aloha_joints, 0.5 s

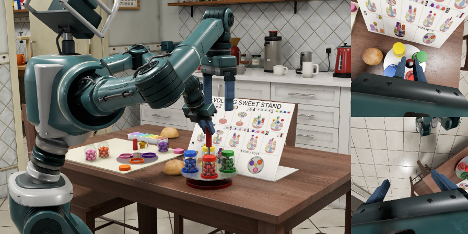R joints 130 76 -98 113 -67 115 -139, 339 -362 370, -1 0 -100, 0 100 0, 110. L joints 103 20 -109 101 67 -85 -68, 524 89 194, 49 26 -84, 48 -88 1, 20. Torso joints 364. Base. Camera -233 -1522 575, 36 92 -18, 93 -37 -2
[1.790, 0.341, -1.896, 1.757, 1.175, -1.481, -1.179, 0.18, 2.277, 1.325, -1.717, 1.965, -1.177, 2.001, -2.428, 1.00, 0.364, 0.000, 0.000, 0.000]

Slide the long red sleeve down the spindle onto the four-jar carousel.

[1.688, 0.315, -1.971, 1.725, 1.073, -1.404, -1.114, 0.10, 2.277, 1.326, -1.717, 1.966, -1.177, 2.000, -2.428, 1.00, 0.364, 0.000, 0.000, 0.000]
